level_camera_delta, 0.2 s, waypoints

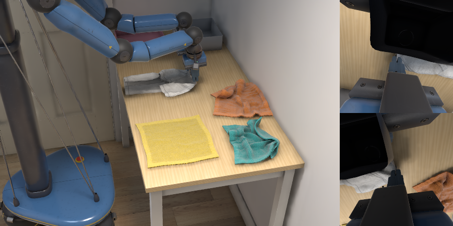R 108 1045 1669, 6 99 13, 97 -9 21, 2. L 82 1045 1762, 11 99 -10, -98 8 -20, 3. Base. Camera 1093, 0 60 80, 100 0 0

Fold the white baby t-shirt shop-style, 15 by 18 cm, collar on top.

R511515502500500503502 L511515503500499502502 B500500500
